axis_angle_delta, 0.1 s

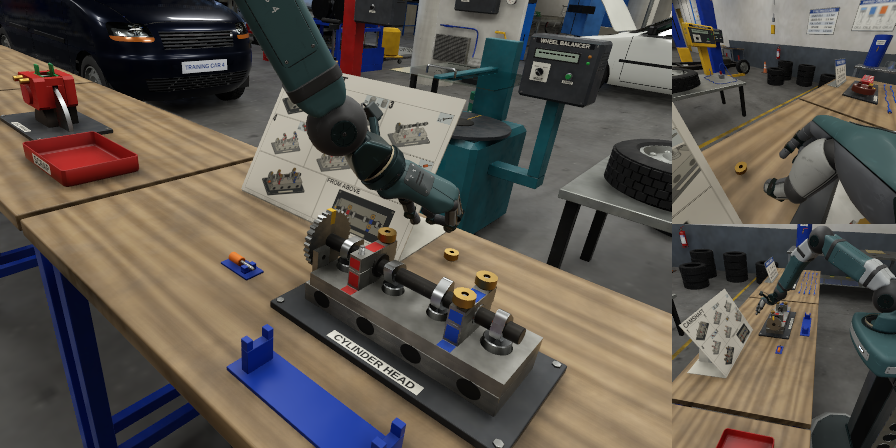R 603 -447 961, 57 10 -81, 17 -99 0, 22, tips 15 21 125, 15 73 126, 6 44 74. Base. Camera -38 -678 1279, 76 48 -45, 56 -82 7

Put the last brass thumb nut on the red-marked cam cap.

position: 3.8 -0.8 -2.8; rotation: -0.12 -0.09 0.99 1.5; gripper: 2.2; thumb: 0.0 0.0 0.0; index: 0.0 0.0 0.0; middle: 0.0 0.0 0.0
base: 0.0 0.0 0.0
